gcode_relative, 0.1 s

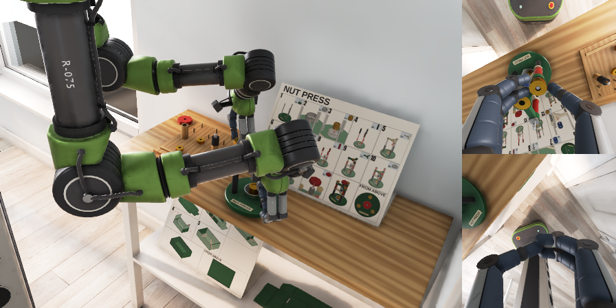R 422 -256 177, 0 0 -100, -28 -96 0, 0, tips 0 -4 128, 12 4 130, -12 5 130. L 514 9 200, 0 0 -100, 13 99 0, 27, tips 0 23 145, 12 -21 146, -12 -21 146. Base. Camera -32 -770 770, 47 69 -55, 85 -52 7

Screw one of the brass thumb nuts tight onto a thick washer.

T2 G91 G1 X0.5 Y0.3 Z0.2 A-0.4 B0.2 C-1.0 S18.5
